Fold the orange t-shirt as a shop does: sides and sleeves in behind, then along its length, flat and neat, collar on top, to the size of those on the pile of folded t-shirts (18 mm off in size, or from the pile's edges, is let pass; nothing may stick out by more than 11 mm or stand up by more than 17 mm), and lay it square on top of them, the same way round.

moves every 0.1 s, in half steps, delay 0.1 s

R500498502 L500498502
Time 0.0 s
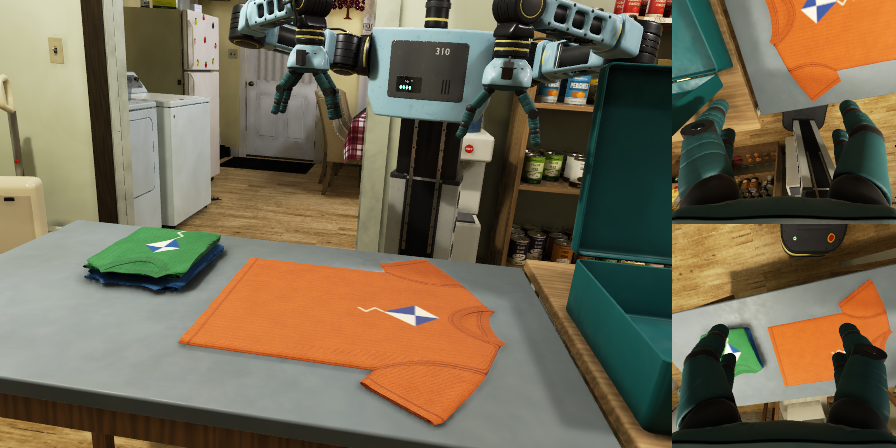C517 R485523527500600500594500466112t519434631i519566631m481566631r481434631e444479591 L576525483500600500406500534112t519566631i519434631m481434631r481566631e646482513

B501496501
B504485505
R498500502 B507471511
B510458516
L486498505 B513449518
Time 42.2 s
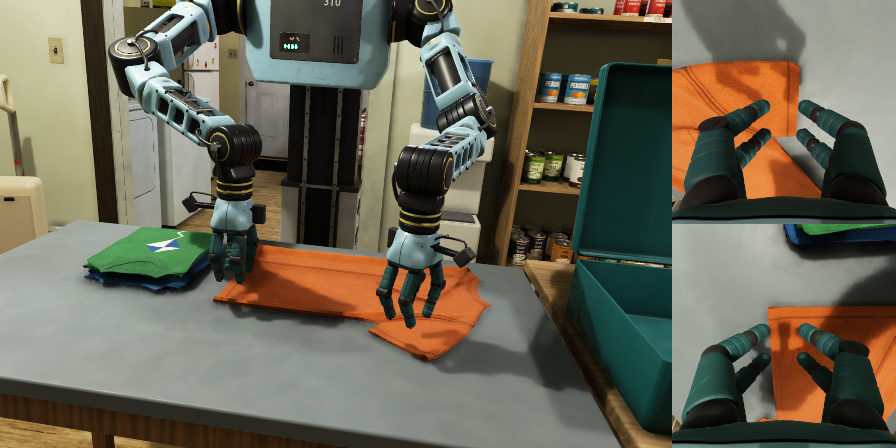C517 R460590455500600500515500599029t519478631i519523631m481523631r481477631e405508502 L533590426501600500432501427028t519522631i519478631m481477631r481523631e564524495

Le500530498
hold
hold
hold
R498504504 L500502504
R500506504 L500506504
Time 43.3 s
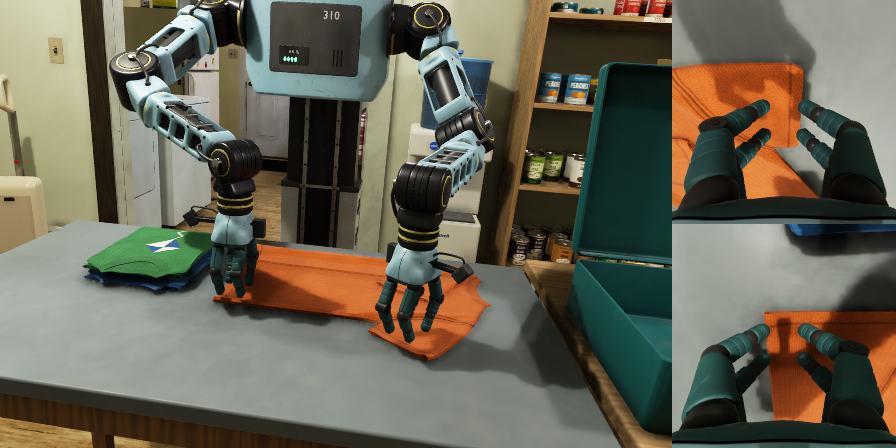C517 R460595455500600500515500599029t519478631i519523631m481523631r481477631e406512502 L533595426500600500432500427028t519522631i519478631m481477631r481523631e564529495

R500520504 L503518506
R500520504 L502518504
R498518504 L500516504
R498514504 L500514504
R498510504 L500510504
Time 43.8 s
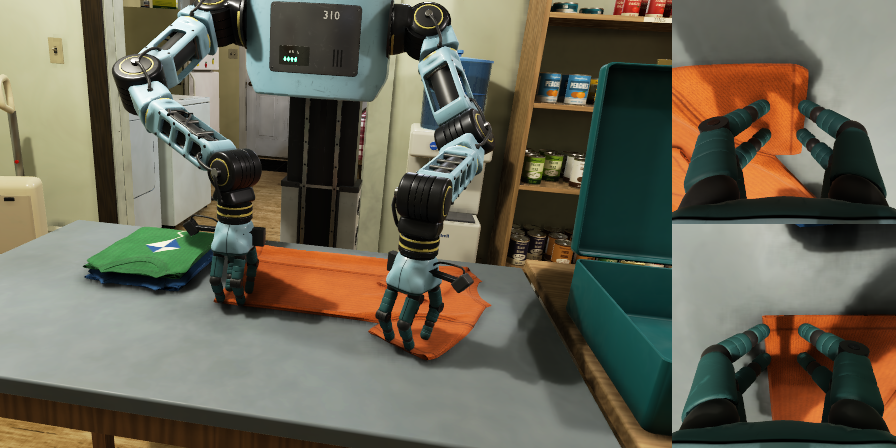C517 R460599456500600500515500599028t519478631i519522631m481523631r481477631e407514503 L534599426500600500432500427028t519522631i519478631m481477631r481523631e564529496

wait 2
Ri500502501
hold
Ri500503501
Rt500499500m500502501 Lt500501500i500498501
hold
Rt500505500i500497501m500496501r500504500 Lt500496500i500504500m500504500r500495500
Rt500505500
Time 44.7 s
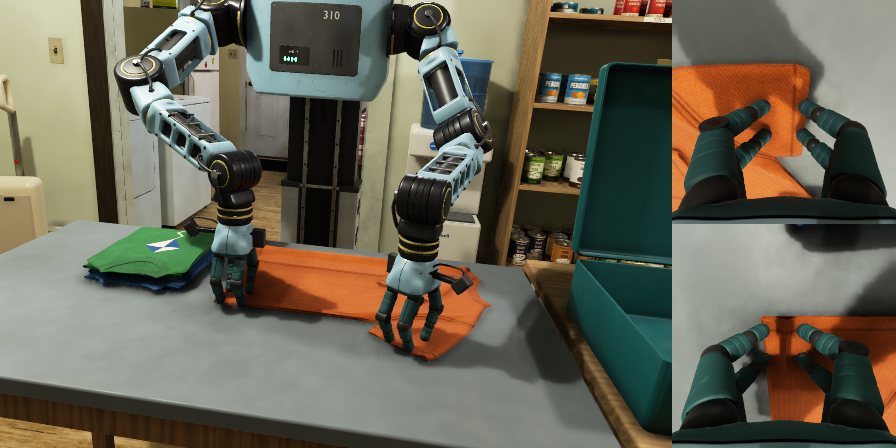C517 R460599456501600500515500599028t519477631i519521630m481522631r481477631e407514503 L534599426500600499432499427028t519523631i519478631m481478631r481523631e564529496

Rt500505500i500496500m500496500r500504500 Lt500496500i500504500m500504500
R498508498t500505500i500496500m500495500r500504500 Lt500496500i500504500m500504500r500495500
Rt500505500i500496500m500495500r500504500 Lt500496500i500504500m500504500
Rt500505500m500495500r500504500 Lt500496500r500496500
Rt500505500i500496500m500495500r500504500 Lt500496500i500504500m500504500r500496500
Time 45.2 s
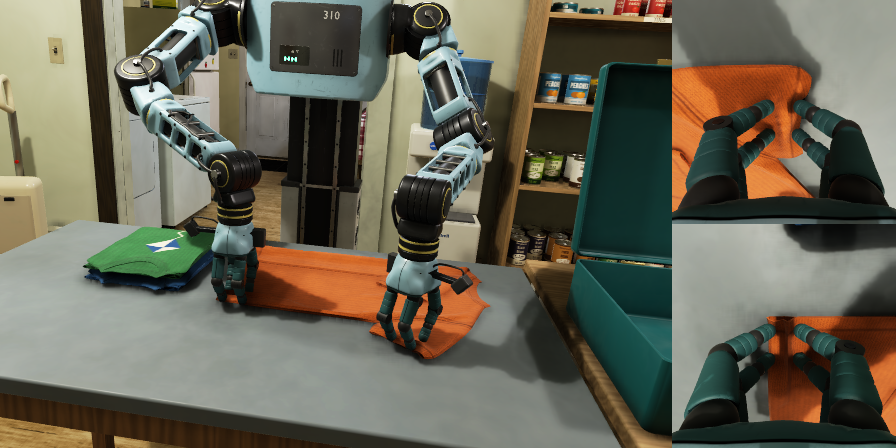C517 R460599456501600500515500599015t519486631i519517631m481517631r481483631e407514503 L534599427500600499432499427016t519516631i519483631m481483631r481516631e564529496

Rt500505500m500495500r500504500 Lt500496500r500496500
Rt500505500i500497501r500504500 Lt500496500i500504500m500504500r500496500
Rt500505500i500501501m500496500r500505500 Lt500496501i500498501m500498501r500496501
Rt500505500m500496500r500505500 Lt500496501r500496501
Rt500506500m500495500r500505500 Lt500496500r500496500
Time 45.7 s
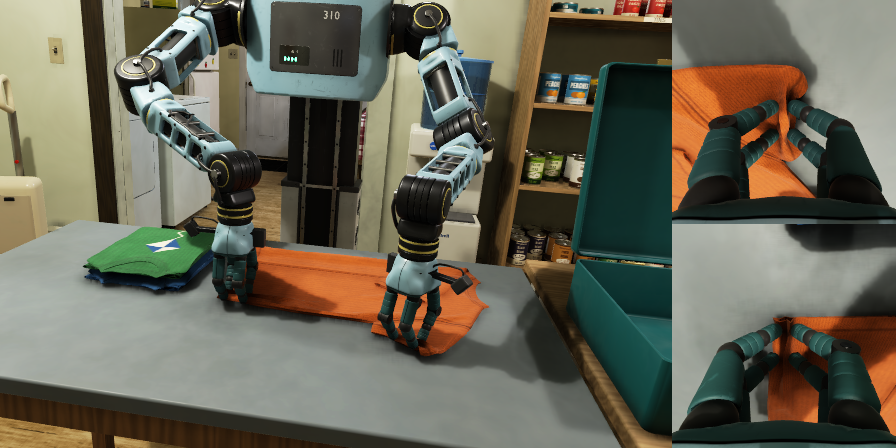C517 R460599456501600500515500599007t519491631i519515631m481513631r481487631e407514503 L534599427500600499432499427008t519511631i519487631m481486631r481511631e564529496

Rt500506500m500501500r500505500 Lt500495500r500495500
Rt500506500m500501500r500506500 Lt500495500m500499500r500495500
Ri500501500r500506499 Lt500495500r500495500
Rt500503499r500507499 Lt500495500r500495500
Rr500506499 Lt500497500i500501500
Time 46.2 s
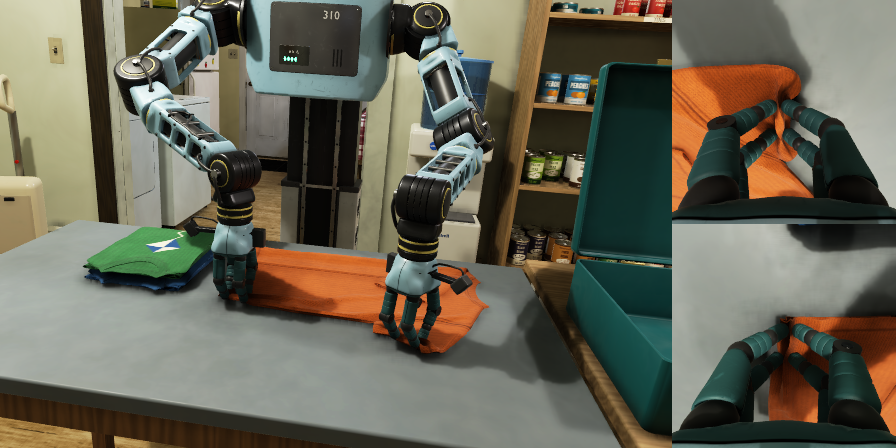C517 R460599456501600500515500599002t518498632i519516631m481513631r481492632e407514503 L534599426500600499432499427003t519504631i519485631m481485631r481505631e564529496

Rr500506499 Lt500489494i500518493m500518493r500483491
Rt500507497i500492498m500491497r500509496 Lt500479485i500534480m500534481r500469477
Rt500518490i500475488m500475487r500525484 Lt500472478i500544468m500543469r500462464
Rt500526481i500462475m500462473r500536469 Lt500472479i500543469
Rt500528478i500459471m500459469r500539465
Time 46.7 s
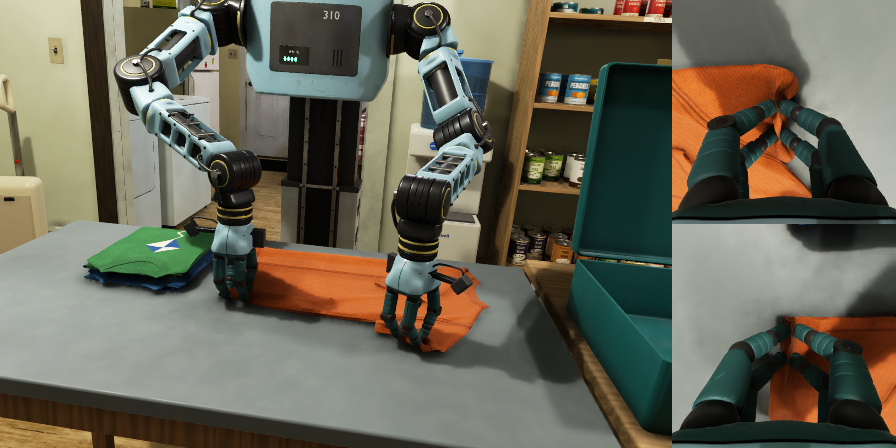C517 R460599456501600500515500599000t518501631i519515630m481512630r481497631e407514503 L534599427500600500432499427000t519502630i519486630m481486631r481502631e564529496

Rr500539465
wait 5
R498506502 L502502502
R498502502 L502500502498500498500
L500496502496500496500
R498500502 L500492504493498495500
R498498502 L501486506493498493500
R498494504 L499480508491498491500
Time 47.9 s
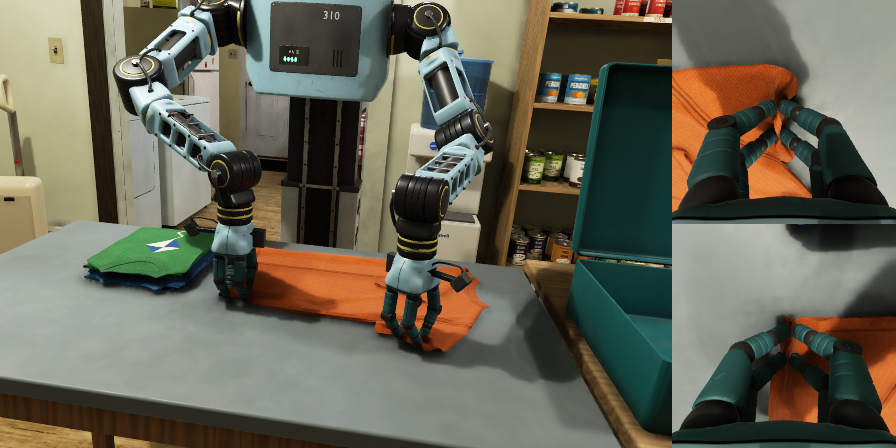C517 R460599456501600500515500599000t518501631i519515630m481512630r481497631e407514503 L534598427502600497433499426000t519502630i519486630m481486631r481502631e565530497

R498492504500502500500 L499474510491496487500e518494504
R499490506 L499470514489496487500e524492504
R499488506 L502466518489492485500e530488501
R499484508 L502464522487490485500e532484501
R501482510 L502462526487488485500e534482497
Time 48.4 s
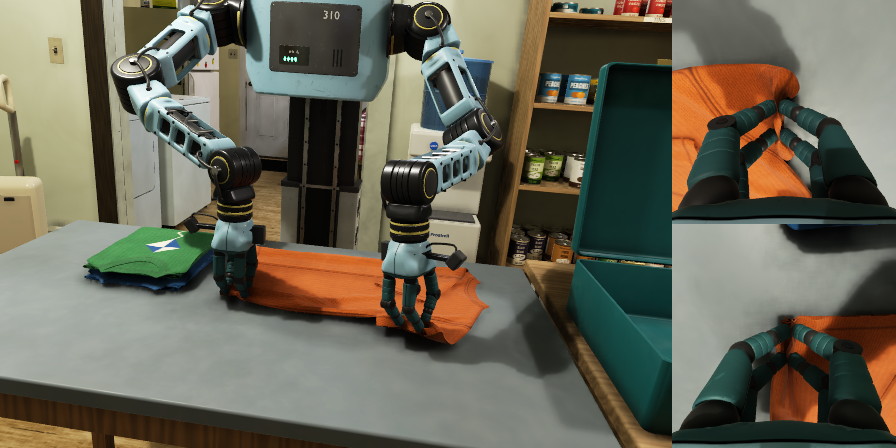C517 R460597457500600500516500599000t518501631i519515630m481512630r481497631e405513503 L534592429512599489435499424000t519502630i519486630m481486631r481502631e570529498

R501482512 L501460530489486485500e532478495
R501484514 L503458534489484485500e530478493
R501484514 L503458536491482485500e525476492
R501484514 L503458538491480485500e523476490
R501484516 L504460542491478485500e521476488
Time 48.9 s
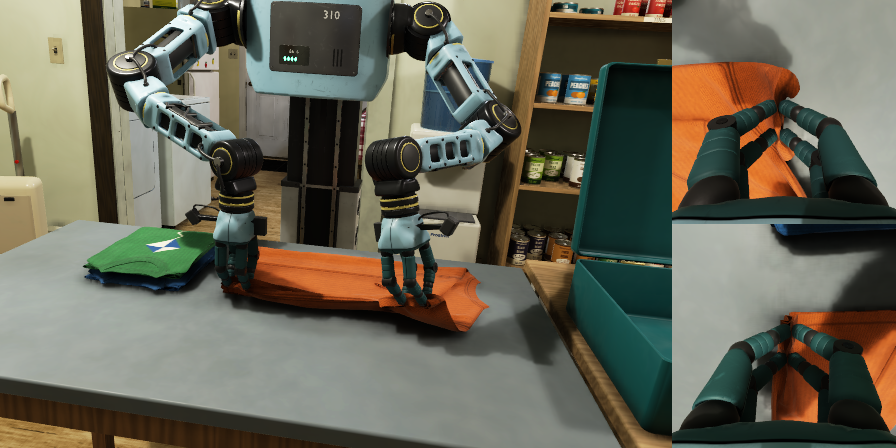C517 R460594459501600500516500599000t518501631i519515630m481512630r481497631e404512504 L535585434522596483443499418000t519502630i519486630m481486631r481502631e576525498

R502484518496500500500 L504462546489476487500e523476492
R502484518492500501500 L506464548487476489500e526476494
R502486520488500501500 L507468550485474493500r500462465e524476496
R502488520486500501500 L507472552485474493500e524476498
R502490520486500501500 L507476552486472495500e520478496
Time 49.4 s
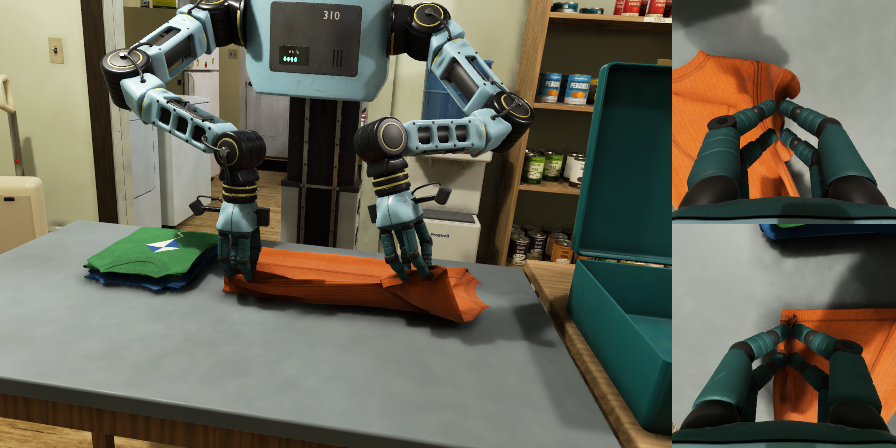C517 R461591462500600495516505599000t518501631i519515630m481512630r481497631e401511504 L537578443532592479457495410000t518502630i519486630m481486631r481502631e582520496

R502490520488500501500 L507478552488470495500e518480496
R502492522488500503500 L507484554488470497500e516482497
R502494522488500503500 L507488554490468499500e514482497
R502498522486500503500 L507494556490468501500e514482499
R502498520486500501500 L507498556490468503500e514484501
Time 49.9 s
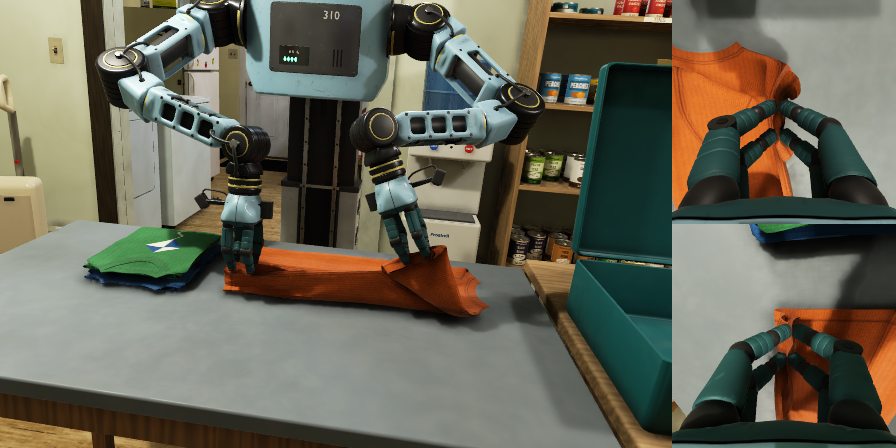C517 R461589465498599486515514598000t518501630i519516630m481511630r481497631e397511506 L538574454539589478478486404000t518502630i519486630m481486631r481502631e586515496

R500502522486500503500 L507502556488468503500e514484501
R500502522486500503500 L507508554488470505500e514486503
R500504522486500501500t501526480 L507512554489470507500e516486505
R502506520486500501500 L507516552489472509500e517486507
R502508520488500501500 L509520551489472509500e517494512
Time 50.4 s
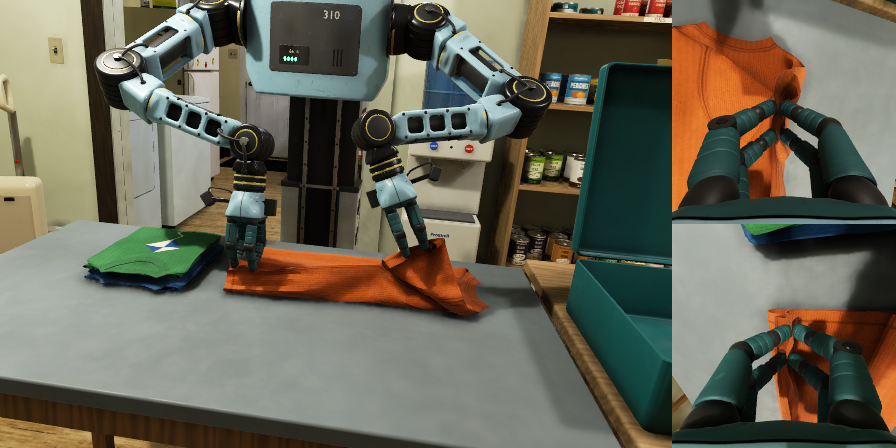C517 R461590469497597477515523596000t518502629i519515630m481511630r481497631e396512508 L540575463540589479496478402000t518501630i519486630m481486631r481502631e589513497

R502508520488500501500 L507524550487474511500e518500518
R502508518486500501500 L507528550485476511500
R502510518486500503500 L506530546485478513500
R502510518486500503500 L506532544485480513500
R501512516486500501500 L506534540483482514500
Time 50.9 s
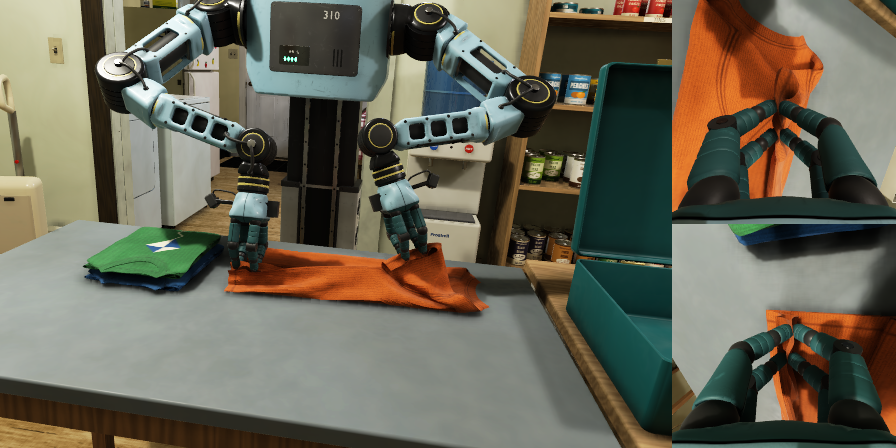C517 R462591472495595469515532594000t519502629i519515630m481511630r481497631e395514510 L541580473537590477515469406000t518501630i519486630m481486630r481502631e593513501

R501512516486500501500 L505534538483484514500
R501512514488500501500 L505534536481486514500
R501512514488500501500 L505534532481488514500
R501510512486500501500 L501534528479490516500e508484497
R501510510486500501500 L494532525479492516500e494462456
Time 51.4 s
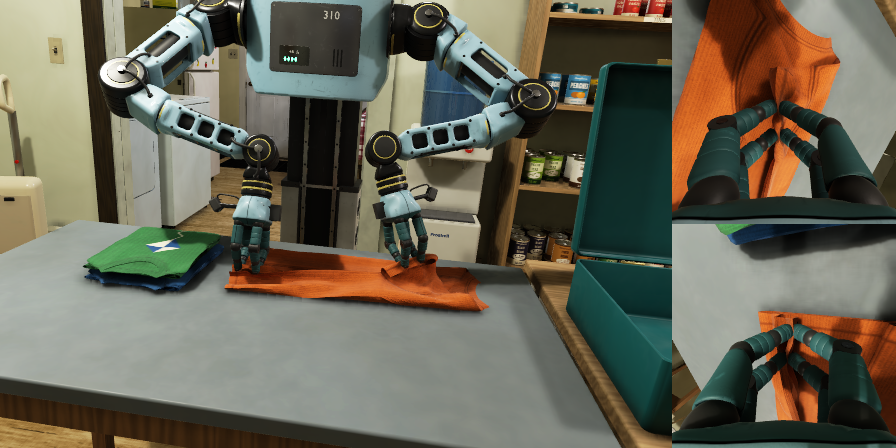C517 R462594474494592461515540591000t519503629i519515630m481511630r481497631e396516511 L542588479531590469528460412000t518501630i519486630m481486630r481502631e596514507

R501508508488500501500 L498528520481494514500e479438422
R501508506488500501500 L499524516485494513500e461430405
R498506504490500503500 L509520511487496509500e451430406
R499506506492500503500 L511516509489496507500e444438415
R498504504492500501500 L512512505490498505500e441446427
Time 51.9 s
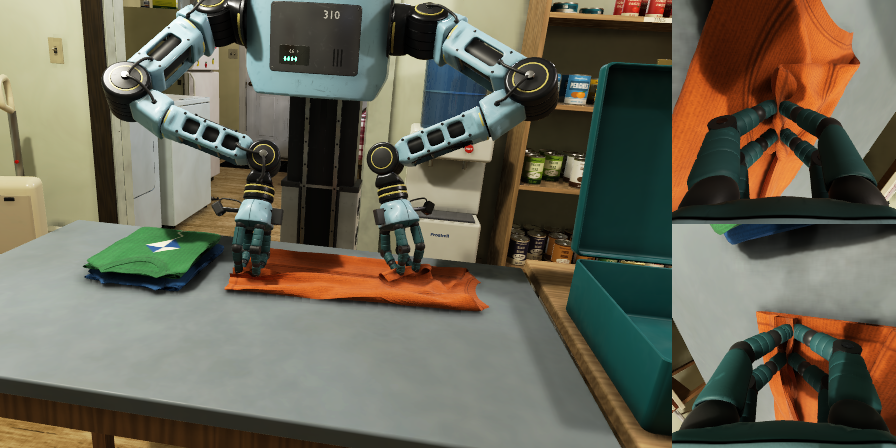C517 R462596475493588453514548587000t519503629i519515630m481511630r481497631e396519513 L541593482523588458535452419000t518502630i519486630m481486630r481502631e590502491

R500502504 L510508503492498503500e445460443
R500502504496500500500 L508504501494498503500e454470458
L504502502e470482475
R500500502
hold
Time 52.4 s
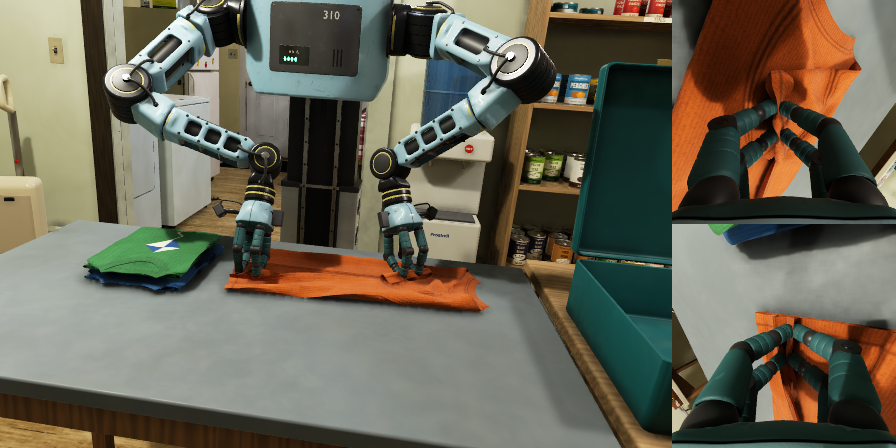C517 R462596475493587451514550586000t519503629i519514630m481511630r481497631e397519513 L543594482521587455537450422000t517502630i519486630m481486630r481502631e582496483

hold
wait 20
R500500504
R501500506 L502500500500502500500
R501500512
R501500514 L502500500502504500500
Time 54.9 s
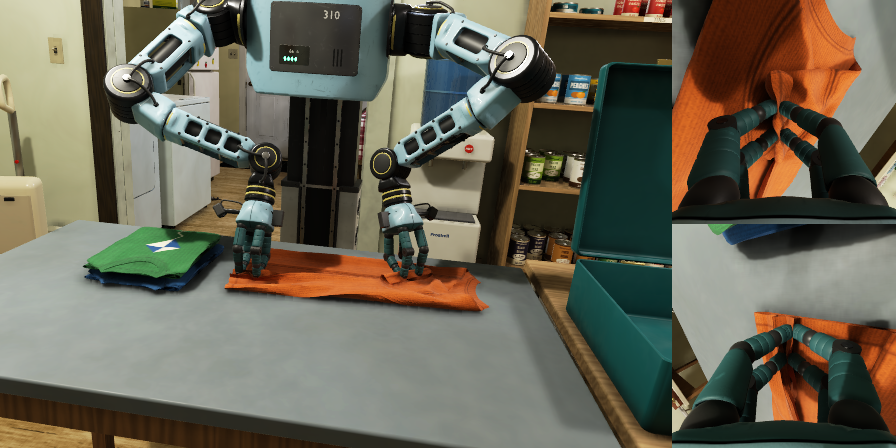C517 R463596476493587451514550586000t519503629i519514630m481511630r481497631e397519513 L543595482521587455537450421000t517502630i519486630m481486630r481502631e582496482

R502500518 L502498498504504502500
R502500520 L504498498504504502500
R502502520 L504498498504504502500
R502502520 L504500498504504502500e515494509
R502502520 L504500498504506502500e515494509
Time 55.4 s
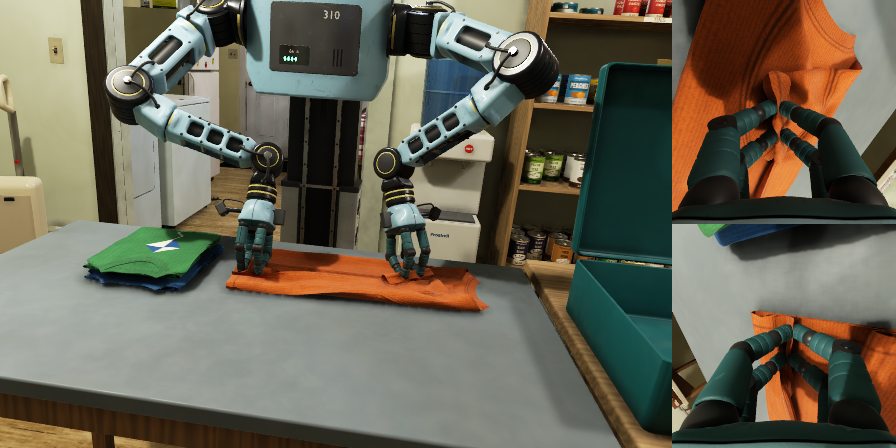C517 R463596479493587451514550586000t519503629i519514630m481511630r481497631e397520514 L544595482519588457535452419000t517502630i519486630m481486630r481502631e583494483

R502502518 L504500498
R501500516 L504498498502504500500
R499500512 L502498500502502500500
hold
hold
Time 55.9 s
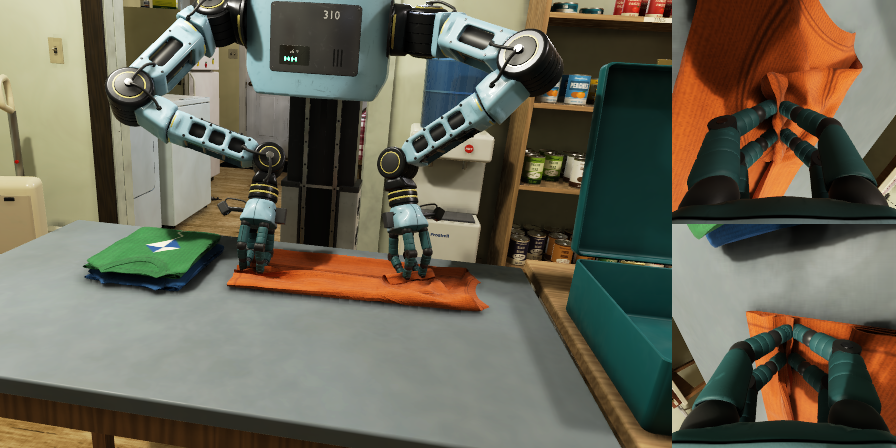C517 R463597482493587451514550586000t519503629i519514630m481511630r481497631e397521515 L544595481518589458533454417000t517502630i519486630m481486630r481502631e585493484

hold
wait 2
R500498502506500499500t500520485i500464476m500463474r500535470 L502500502504502504500t501476483i500539474m500538474r500466470e517498512
R500498502512500499500t500502496i500480490m500481489r500515488 L502500504509502505500t501494494i500522489m500521489r500485488e528496520
R500498500516500497500t500481502i500503500m500505499r500488499 L504498504513502507500t501516500i500498499m500497499r500513499
R500498500518500496500t500476502i500512501m500514501r500478500 L502498504513500507500t501523501i500488501m500488501r500523501e532492523
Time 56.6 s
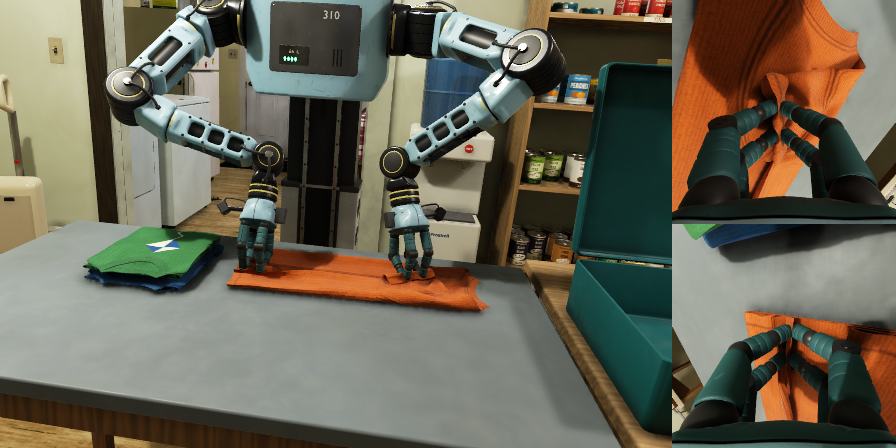C517 R463597482493589455514546588000t519497629i519513629m481511629r481494630e396520514 L545595481516591462533459415001t518506629i519488629m481488629r481505630e589492486

R498498500520500496500t500473502i500515502m500518502r500476501 L500496502515500507500t501524502i500484502m500485502r500525501
R498496502520500496500t500485501i500511502m500513502r500484501 L498496502515500507500t500513501i500487502r500517501e528494524
R498496502520500498500t500494500m500506500r500494500 L498496500515500507500t500504500i500495500m500495500r500506500
R500498502520500498500i500504500m500503500 L498498502515500507500t500499500i500499500m500499500e526494522
R500498500520500496500t500501500i500503500m500502500r500501500 L500498502517500507500r500499500
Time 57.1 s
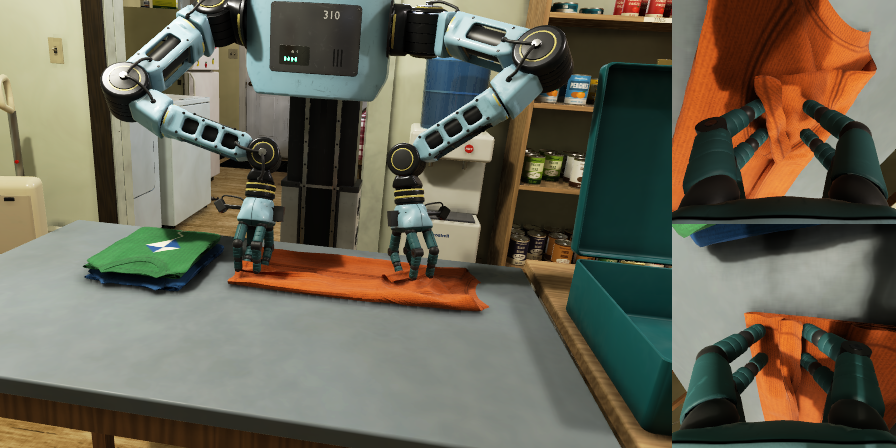C517 R463596482495594466515535593035t519474631i519525631m481525631r481473631e395519514 L545595482512595470534468412037t519527631i519474631m481474631r481527631e593491489

R500498500520500496500 L500498502517500507500e520494518
R498498500520500496500i500500501m500500501 L498496500517500507500
R498496500518500496500i500499500 L498496500515500507500e518494516
R500496502518500496500m500499500 L498496500515500507500
R500496502518500498500 L498498502515500507500e516500517
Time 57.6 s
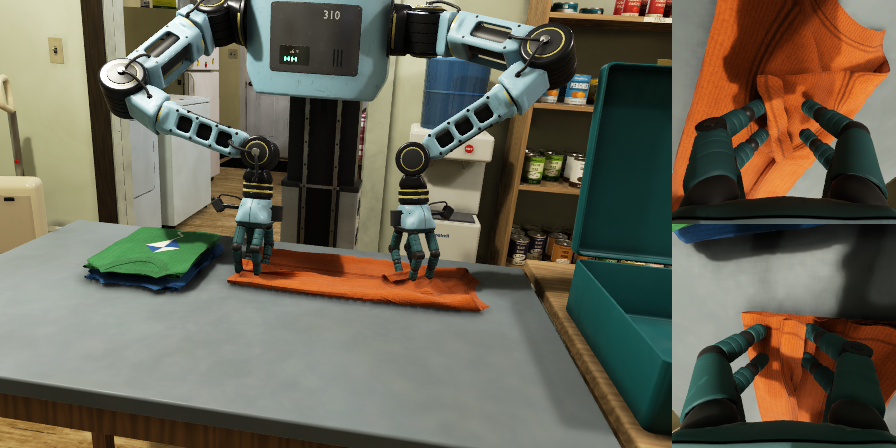C517 R463596482497598480515520597036t519474631i519526631m481526631r481474631e395517512 L544594482507598482536481409035t519526631i519474631m481474631r481526631e597489493

R500498502514500499500 L500498502
hold
hold
hold
hold
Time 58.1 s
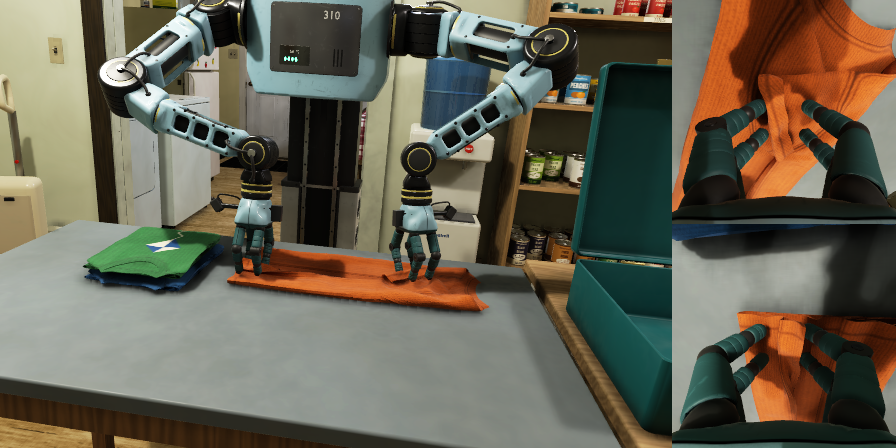C517 R464596482498599486516514598035t519474631i519526631m481525631r481474631e396516511 L544594482505599487536486408035t519526631i519474631m481474631r481526631e599489495

R498500502504500500500 L498500502504500502500
R498500502510500497500 L500500502508500503500e505500506
R500500502516500497500 L500500500515500507500e507504511
R500500502522500496500 L500500500521500508500e512508517
R500500502526500496500 L500502500525500510500
R498500500528500495500 L500502500527500510500e507510511
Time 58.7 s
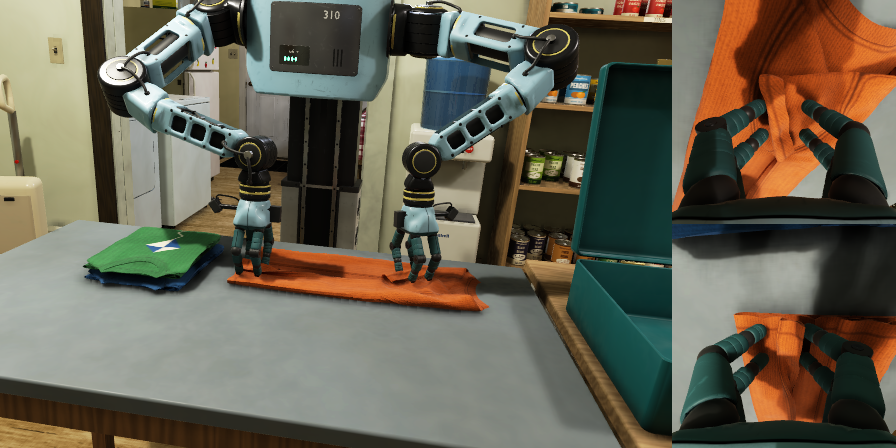C517 R464596483499600493516507599035t519474631i519526631m481525631r481474631e396516511 L544594482503600493536493407035t519526631i519474631m481474631r481526631e600490496

R498500500528500495500 L500502500527500512500
R500500500528500495500 L498502500525500512500
R500500502524500496500 L500500500521500510500
R500500502518500496500 L498500500517500507500
hold
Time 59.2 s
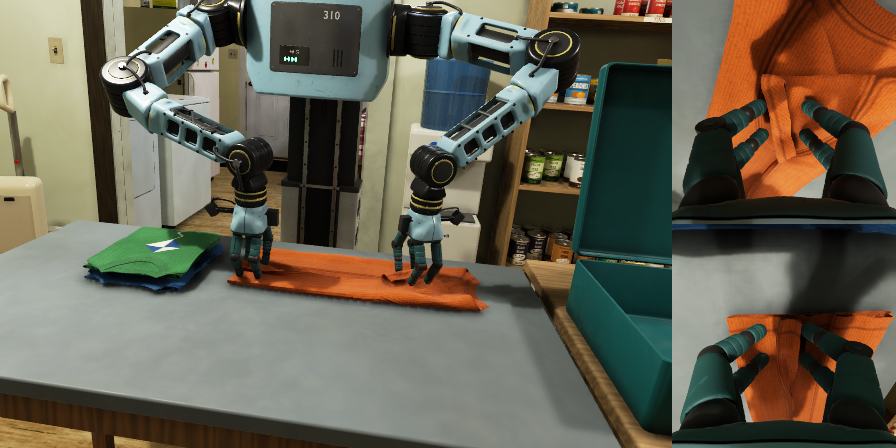C517 R464596483502599512516488598035t519474631i519526631m481525631r481474631e398516509 L544595482496599511536512408035t519526631i519474631m481474631r481526631e601491498

R498498502506498499500
hold
hold
R498500502500500500500
hold
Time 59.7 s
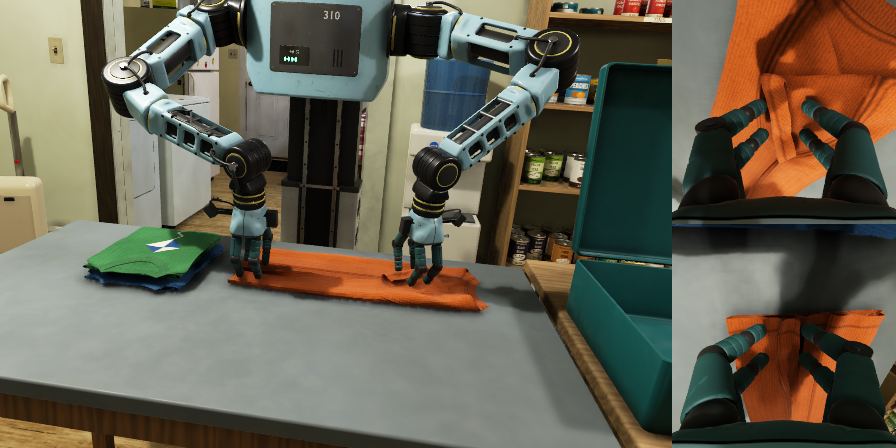C517 R464596483503598517515483597035t519474631i519526631m481525631r481474631e399516508 L544595482494599516536517408035t519526631i519474631m481474631r481526631e600491497

hold
hold
R498502502
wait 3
R499498508 L499498506
R499498514 L495498512
R500498518 L493498517
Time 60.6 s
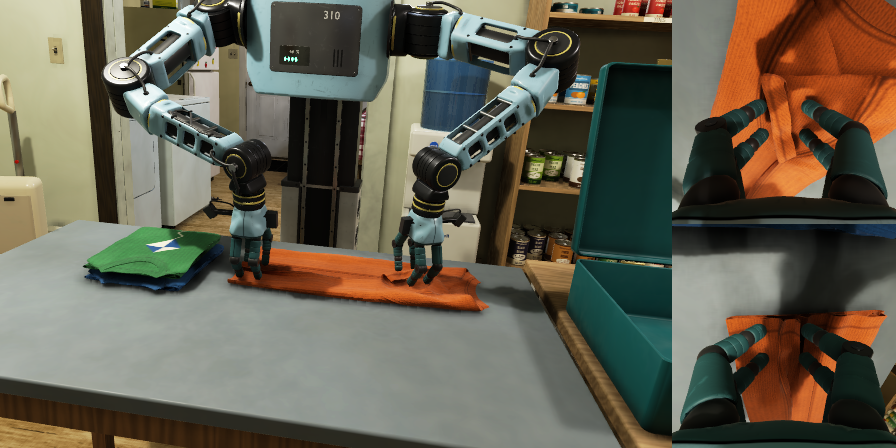C517 R464597484503598517515483597035t519474631i519526631m481525631r481474631e399516509 L544595482494599516536517408035t519526631i519474631m481474631r481526631e600491497

R502496518 L493498517
R501494516 L493496517
R501494516 L493494517
R501492516 L493492515
R501490516 L493490515
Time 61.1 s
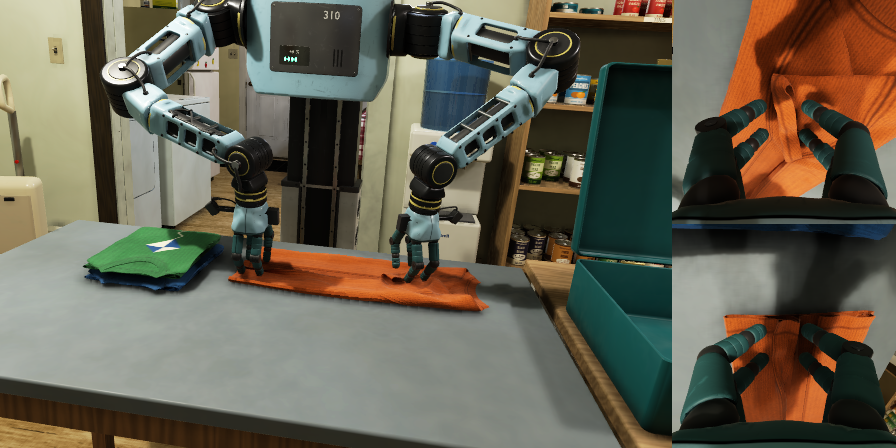C517 R464596486503599517515483597035t519474631i519526631m481525631r481474631e398516509 L543594485494599516536517408035t519526631i519474631m481474631r481526631e601491498

R501488514 L495488514
R499490514 L495488514
R501490514 L493488515
R501490516 L493490515
R501490516e496492498 L493492515
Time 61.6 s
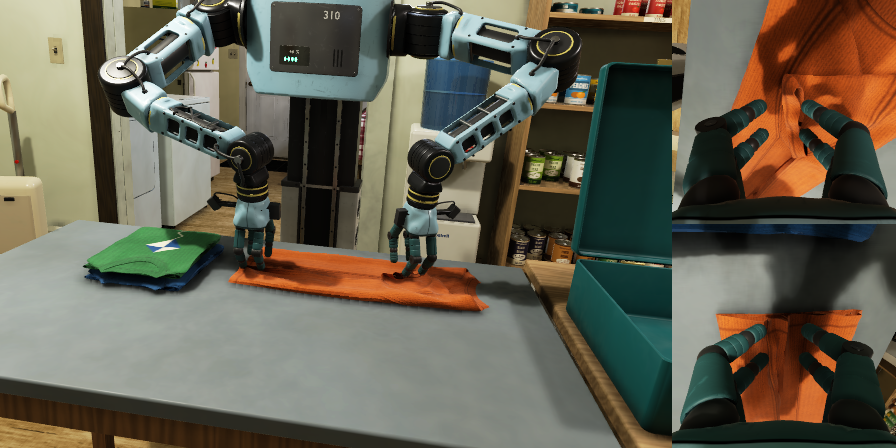C517 R464594489503599517515483597035t519474631i519526631m481525631r481474631e397516510 L542592488494599516536517408035t519526631i519474631m481474631r481526631e602491499

R501492516 L493492515
R499494516 L493494517
R502496518 L493494517
R502498520 L493496517
R502498520 L493498517
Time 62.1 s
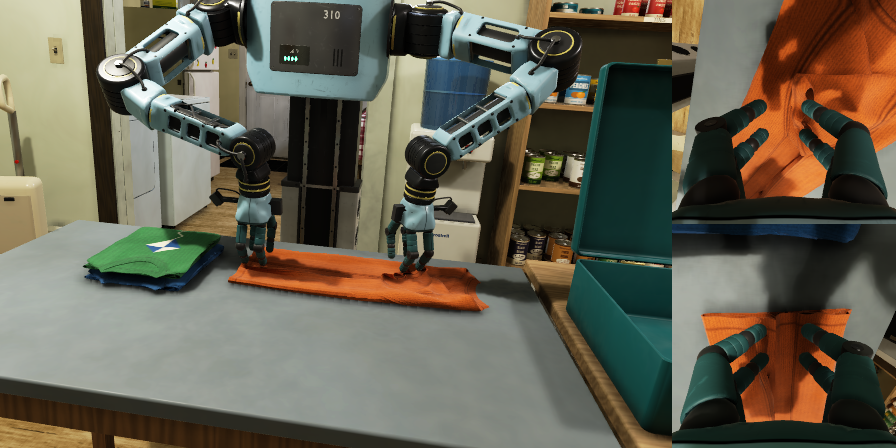C517 R465593492503599517515483597035t519474631i519526631m481525631r481474631e396515510 L541591491494599516536517408035t519526631i519474631m481474631r481526631e602490500

R500500518 L493500517
R500500518 L494500519
R502502518 L492502519
R502504518 L491504517
R501504516 L493504517
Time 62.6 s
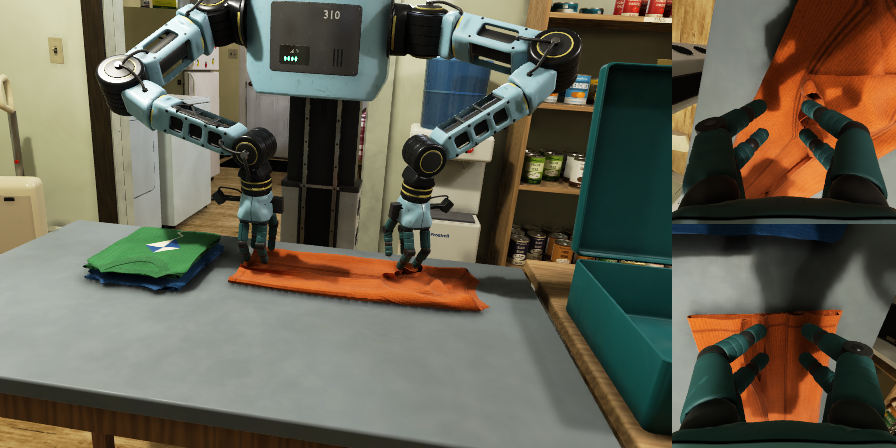C517 R465593495503599517515483597035t519474631i519526631m481525631r481474631e395515511 L540591493494599516536517408035t519526631i519474631m481474631r481526631e602491500

R501506516 L493506515
R501506516 L493506515
R501508516 L493508515
R501508516 L495508514
R501510514 L495508514e501514506
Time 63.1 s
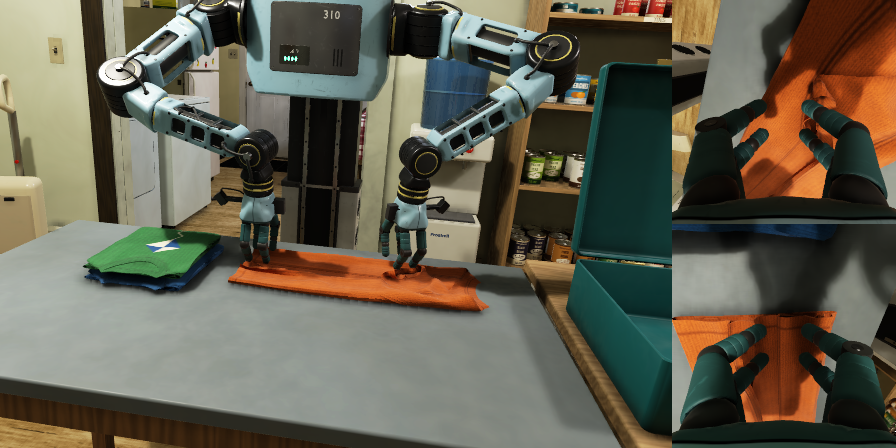C517 R466594498503599517515483597035t519474631i519526631m481525631r481474631e395516512 L539593496494599516536517408035t519526631i519474631m481474631r481526631e601492499

L497506510
R499504506
hold
R498500502 L498500502
hold
hold
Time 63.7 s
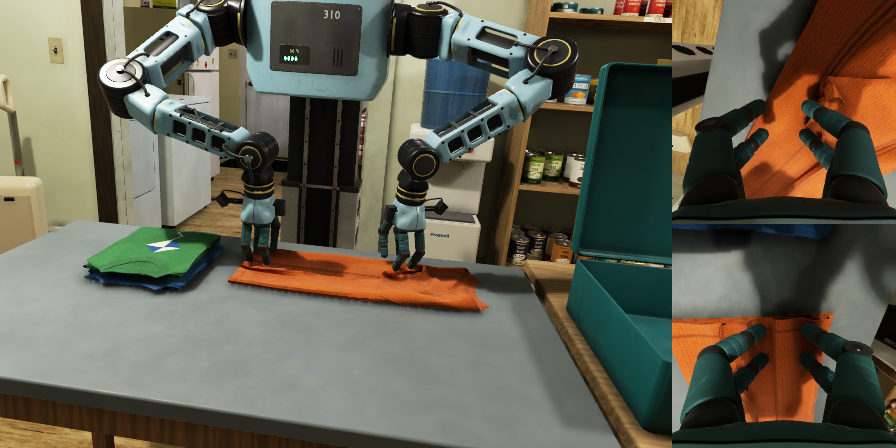C517 R466595499503598517515483597035t519474631i519526631m481525631r481474631e395517512 L538594497494599516536517408035t519526631i519474631m481474631r481526631e602494500

hold
hold
R500498502
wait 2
R502494502498500500500t500488500i500512500m500513500r500488500 L500494502
R502490502t500476500i500524500m500524500r500476500 L500490502
R504484500496500500500t500466500i500534500m500534500r500466500 L500484502498500500500
R506480499494500501500t500471500i500531500m500531500r500470500 L500478500
R508476499492500501500m500521499r500479499 L500474500496500498500
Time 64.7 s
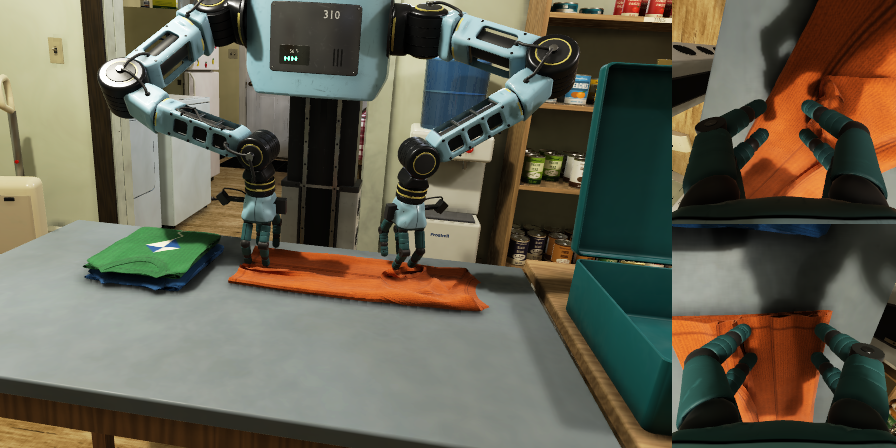C517 R466594499503599516515484597077t519452632i519545632m481545632r481455632e395517512 L538593497494599516536517408035t519526631i519474631m481474631r481526631e602493501

R510474499490500501500i500510499 L502472498496500498500
R512476499490500501500 L502478496494498497500
R514482497490500501500t500499500r500499500 L503482492494496497500
R514488497492500501500 L505488488492494497500
R512490495492500503500 L507492483492494497500
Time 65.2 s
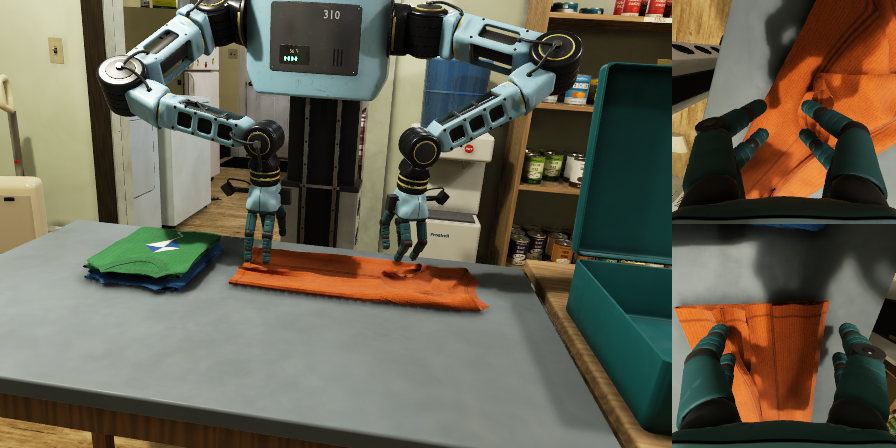C517 R469590498502599510515490598112t519434631i519566631m481566631r481434631e396516511 L539588496495599512537513408035t519526631i519474631m481474631r481526631e604492502

R510492495492500503500 L510494477492492497500
R512494495492500501500 L512496473491492495500
R511496493492500501500 L513496467491492495500
R509496493 L515496463491492495500
R507496493494500501500 L514496461492492497500
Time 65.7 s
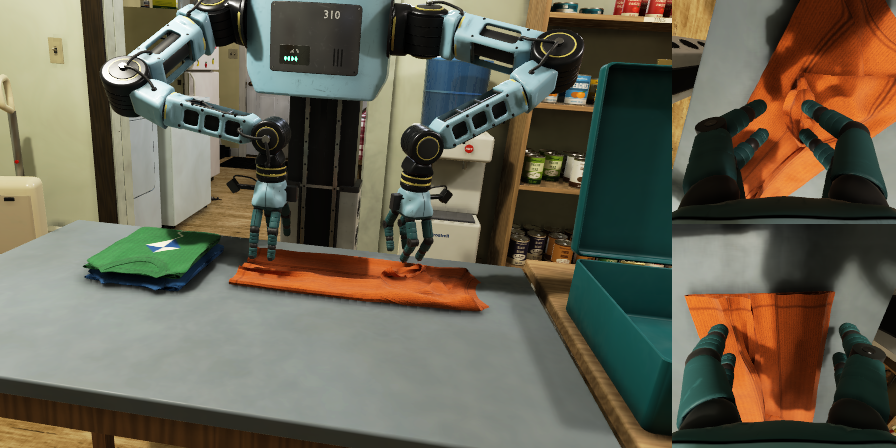C517 R471588497501600505515495599112t519434631i519566631m481566631r481434631e398516509 L541587491497600507542507409035t519526631i519474631m481474631r481526631e604491503

R507496493494500501500 L514498461492492497500
R506498495494500501500 L513498463492494497500
R504498496 L511498469494496497500
R502500498496500500500 L510498475496496496500
R502500498 L506498481496496498500
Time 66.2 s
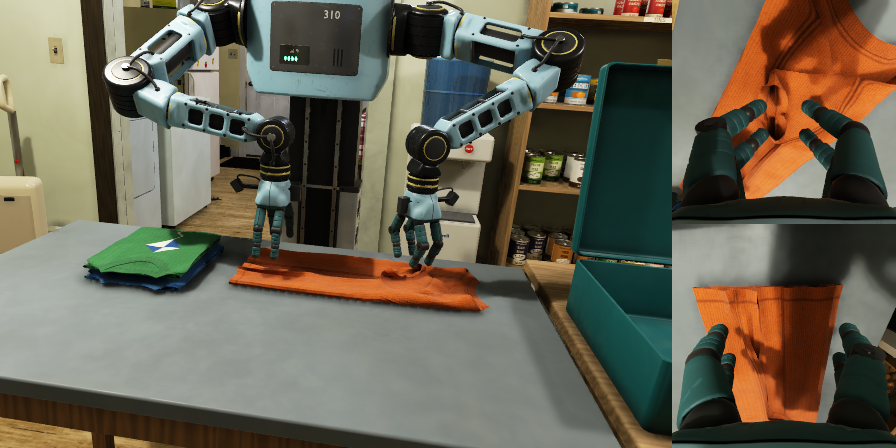C517 R473588495500600501515499599112t519434631i519566631m481566631r481434631e399516508 L544587483500600501546501411035t519526631i519474631m481474631r481526631e605490503

L503498490
hold
L500500500
hold
hold
hold
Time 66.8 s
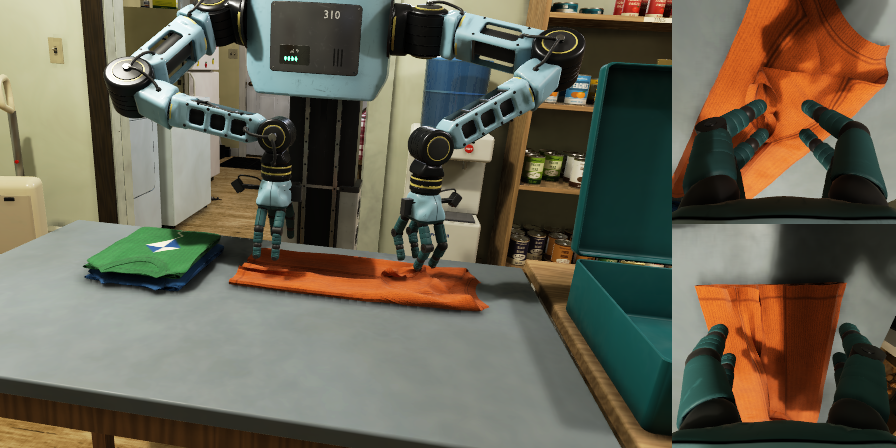C517 R473588495500600500515500599112t519434631i519566631m481566631r481434631e400516508 L545587480500600500548500412035t519526631i519474631m481474631r481526631e605490503

L498498502500504500500t500508500i500492500m500492500r500508500
L498498502500510500500
L500500500500516500500
L500500500500522500500
L500500500500528500500
L500500500500534500500e495496492
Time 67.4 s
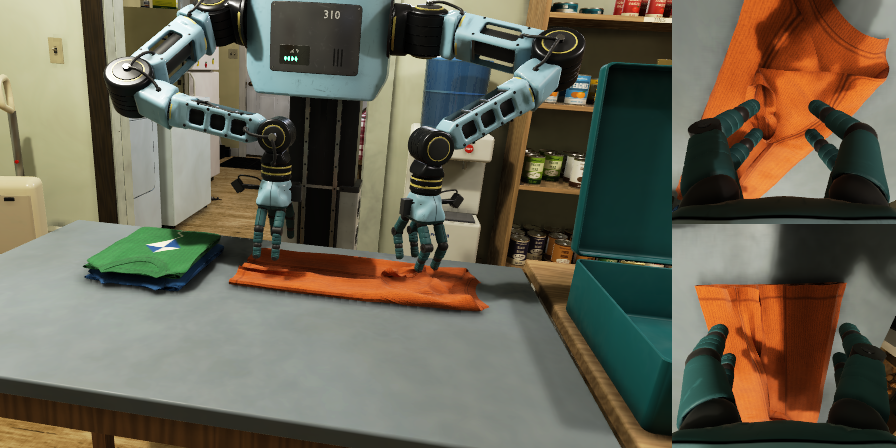C517 R473588495500600500515500599112t519434631i519566631m481566631r481434631e400516508 L545587480500600500541500409050t519533631i519467631m481467631r481533631e605490503

L500500498500540500500
L500502498500546498500
L500502498500552498500
L498502498498556500500
L498500498498558500500
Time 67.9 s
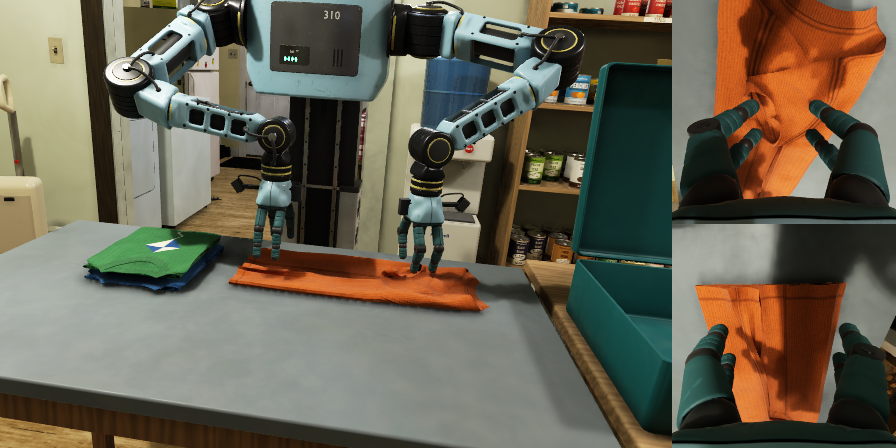C517 R473588495500600500515500599112t519434631i519566631m481566631r481434631e400516508 L545588480500600500511500401051t519533631i519467631m481467631r481534631e604489502

L500500498500558500500
L500502498500558500500
L500502498500558500500
L500502498500558500500
L500502498500558500500
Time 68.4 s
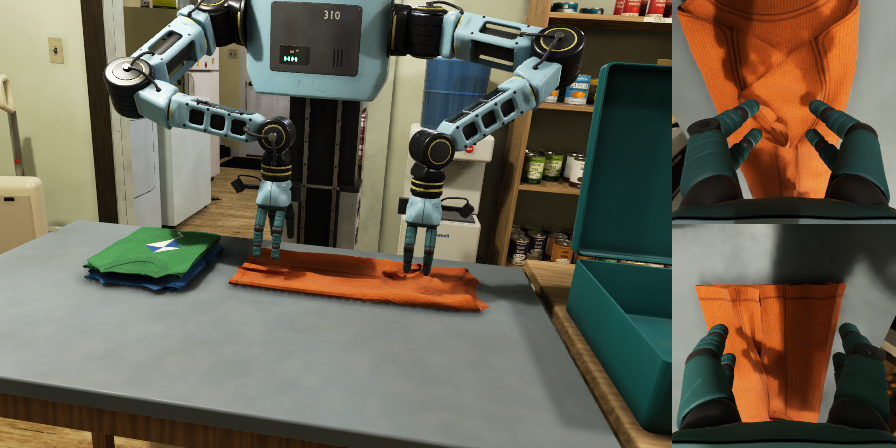C517 R473588495500600500515500599112t519434631i519566631m481566631r481434631e400516508 L545588479500600500474500403051t519533631i519467631m481467631r481534631e604489501

L500502496500558500500
L500502496500558500500
L500502498500558500500
L500502498500558500500
L500502498498556500500e500506502
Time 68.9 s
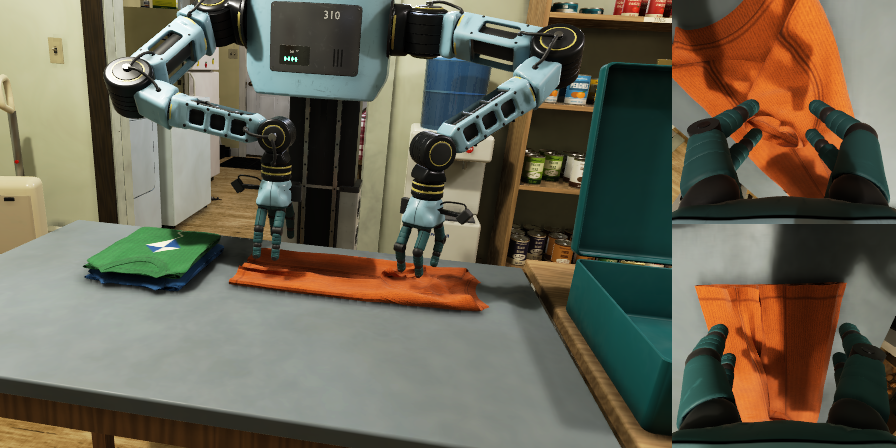C517 R473588495500600500515500599112t519434631i519566631m481566631r481434631e400516508 L545589478500600500438500421051t519533631i519467631m481467631r481534631e603489500

L500500498498554500500
L500500498500548500500
L500500498500542500500
L498500498500536500500
L498500500500530500500
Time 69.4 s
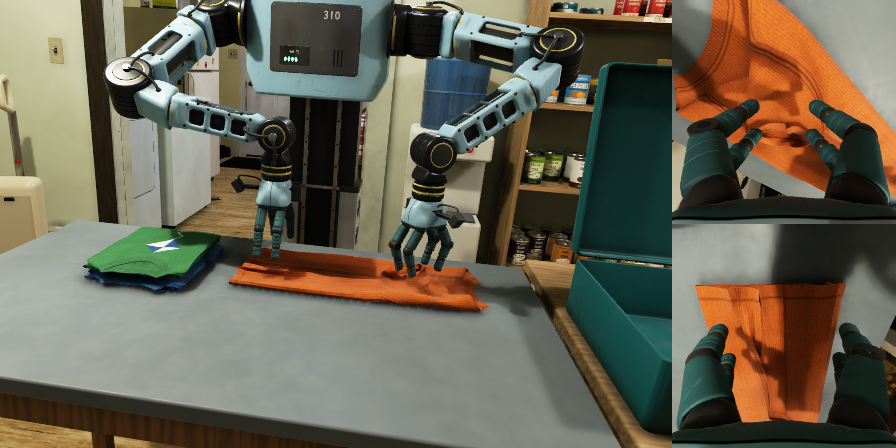C517 R473588495500600500515500599112t519434631i519566631m481566631r481434631e400516508 L546589477500600500413500450051t519533631i519467631m481467631r481534631e603489500

L498500500500524500500
L500500500500518500500
R498498502
hold
hold
